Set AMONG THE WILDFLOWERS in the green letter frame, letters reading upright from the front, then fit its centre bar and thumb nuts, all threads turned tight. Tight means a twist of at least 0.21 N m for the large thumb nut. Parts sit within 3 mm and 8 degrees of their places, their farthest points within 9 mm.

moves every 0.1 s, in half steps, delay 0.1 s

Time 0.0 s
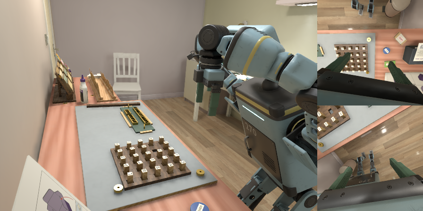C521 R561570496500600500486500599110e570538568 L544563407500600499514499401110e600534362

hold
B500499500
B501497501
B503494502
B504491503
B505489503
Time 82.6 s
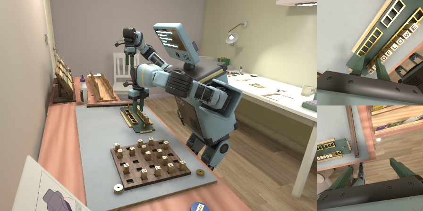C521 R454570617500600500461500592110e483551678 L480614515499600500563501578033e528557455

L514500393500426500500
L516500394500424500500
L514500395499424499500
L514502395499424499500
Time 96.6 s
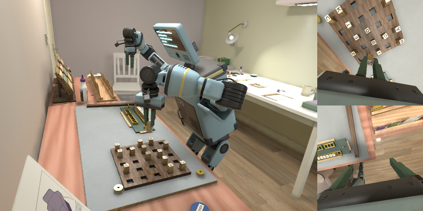C521 R454570616500600500461500592110e483551678 L497600451500600499408501540016e571558431

L473498606503576500500e446478523
L476496606501578501500e443476528
L475498607500578500500e436480533
L475500607500576500500e434486535
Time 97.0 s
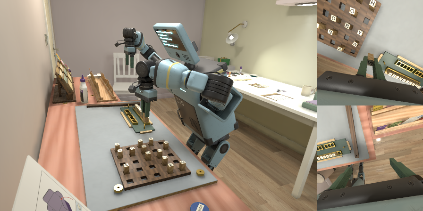C521 R454570616500600500461500592110e483551678 L492600475500600499446501584016e559554436

L473496606501576501500e432488540
L475498605503576500500e432492542
L476498606501578499500e429492551
L476498606500578500500
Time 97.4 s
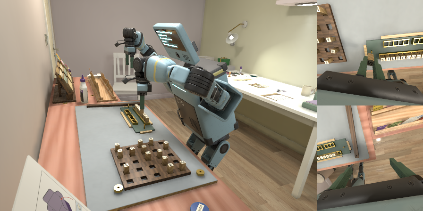C521 R454570616500600500461500592110e483551678 L486599498500600499502501600016e544551445

L475498607501576501500
L473496606501572501500
L476498606501566501500
L476498606501562501500e443496579
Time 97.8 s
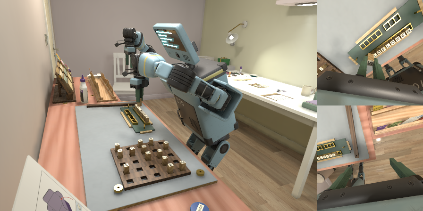C521 R454570616500600500461500592110e483551678 L481598521500600499555501583016e528551459

L475498605500554500500
L475496605500548500500
L476498606501540501500
L476504603501532501500
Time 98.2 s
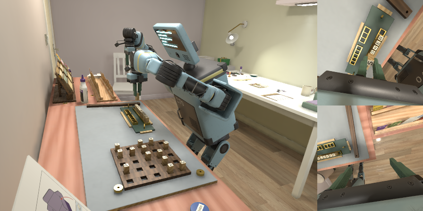C521 R454570617500600500461500592110e483551678 L475598545500600499583500555016e516551478

L479526592501526501500
L482546575501520501500
L490556541499512501500
L496554513500506500500
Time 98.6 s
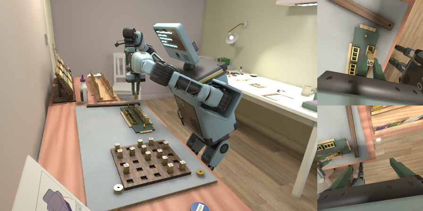C521 R454570617500600500461500592110e483551678 L471604563500600499592500539016e509555496

L499544499
L500536497
L501532499
L500528500
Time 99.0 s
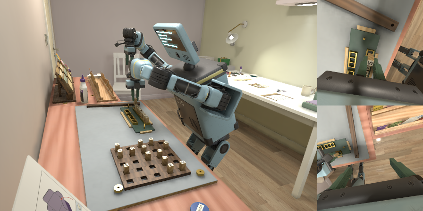C521 R454570616500600500461500592110e483551678 L471614564500600500593500538016e507560496

L500516500
hold
hold
hold
L499512499
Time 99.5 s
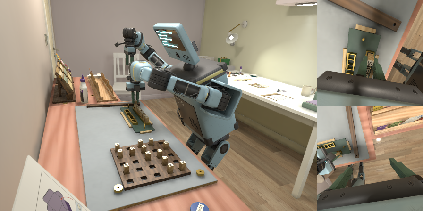C521 R454570616500600500461500592110e483551678 L471617564500600500593500538016e506562496

L499524499
L500526500
L500520500500500500517
hold
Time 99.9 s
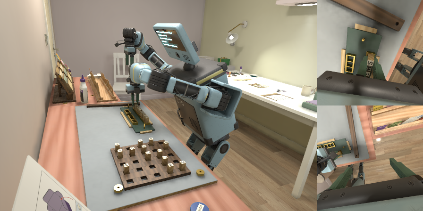C521 R454570616500600500461500592110e483551678 L471621563500600500593500538016e506564496

hold
L500500500
L500498500
L501480499
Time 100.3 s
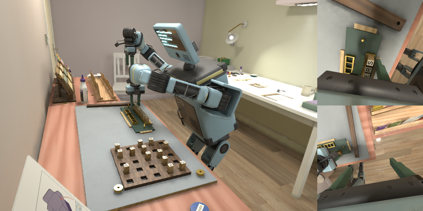C521 R454570616500600500461500592110e483551678 L471622563500600500593500538033e506564495

L500462492500498500500e510472496
L499460462500492500500e517472466
L499470428500482500500
L500486407500464500500
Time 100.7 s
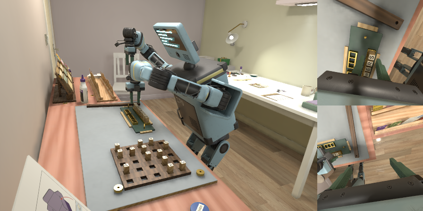C521 R454570617500600500461500592110e483551678 L471615560500600499592501540033e507560493

L500492401500446500500
L500500401500436500500
L500502401500430500500
L500502401500428500500
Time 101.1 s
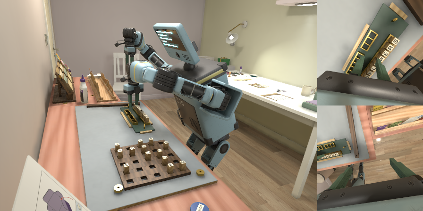C521 R454570616500600500461500592110e483551678 L471614542500600500575500566033e514558475

L499502400499426499500
L499500400499426499500e545488443
L499500400500428500500
L500500401500428500500
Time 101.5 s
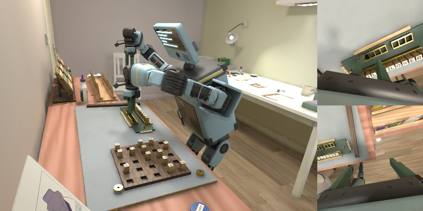C521 R454570616500600500461500592110e483551678 L471614517500600500523500597033e523557461

L500502401499428499500
L499502400499426499500
L499500402500426500500
L499500402500428500500
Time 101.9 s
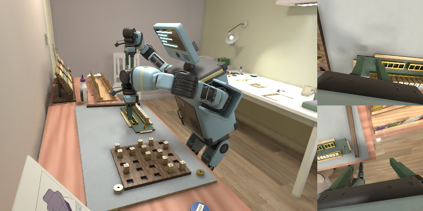C521 R454570616500600500461500592110e483551678 L471615495500600500468500595033e533557451

L500500401499428501500e535498473
L500502398497428500500e535498476
L499500400500428500500e530502479
L500500401500428500500
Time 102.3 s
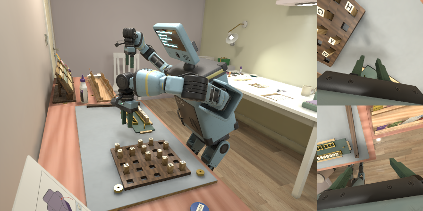C521 R454570616500600500461500592110e483551678 L470615473500600499423500563033e541557444

L500502401499428499500
L500502401499428499500
L500502401500428500500
L500504404499430501500
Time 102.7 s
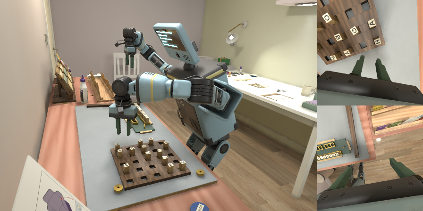C521 R454570616500600500461500592110e483551678 L470615452501600500401501513033e546559440

L499508411499438501500
L499512434500454500500
L500514458499472499500
L500510480497486500500
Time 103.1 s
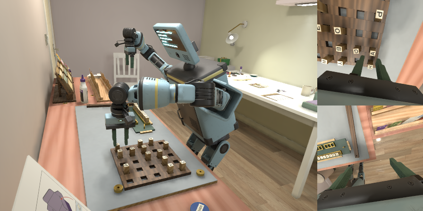C521 R454570616500600500461500592110e483551678 L470617433500600500405500467033e546561439

hold
hold
L500516500
L500532500
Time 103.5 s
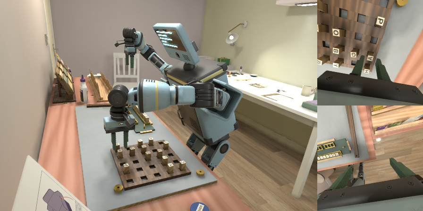C521 R454570617500600500461500592110e483551678 L470618431500600499408500462033e546562438

L500534500e499506499
L500524500500500500467
L499512501
hold
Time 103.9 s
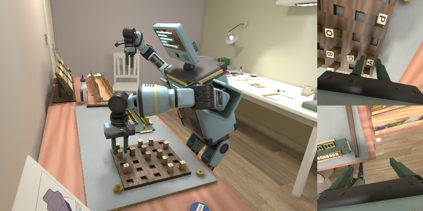C521 R454570616500600500461500592110e483551678 L470624431500600499408500462026e546563438

hold
L500498500
L500482500
L501462501500502500500
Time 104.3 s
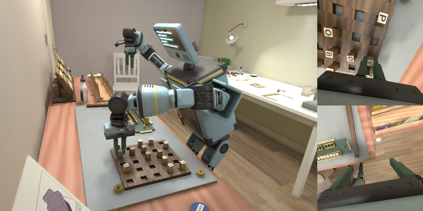C521 R454570616500600500461500592110e483551678 L470624431501600499408500462016e546564438

L501448507500510500500
L501446516500520500500
L503454531501540499500
L503466545501558499500
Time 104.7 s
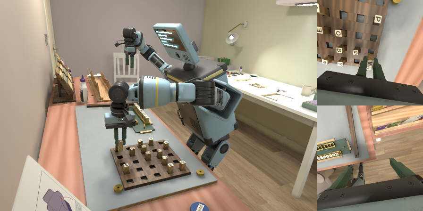C521 R454570616500600500461500592110e483551678 L470613433500600499404500473016e547560439

L503480554500568500500
L504490558500572500500
L504496561500574500500e501494501
L503498562500574500500e499492504
